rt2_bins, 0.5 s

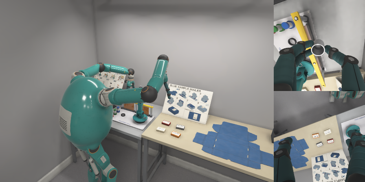R 306 -425 447, -1 1 -100, 0 100 1, 126, tips 0 -75 146, 12 74 147, -12 74 147. L 551 160 174, -2 0 -100, 100 -1 -2, 24, tips 0 20 145, 12 -21 147, -12 -22 146. Base. Camera -645 -1182 985, 63 66 -40, 72 -69 1

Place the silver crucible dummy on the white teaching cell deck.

0 128 128 128 128 128 128 0 128 128 128 128 128 128 128 128 128 128 128 128 128 128 128 237 128 128 128 128 128 128 128 128 128 99 68 150
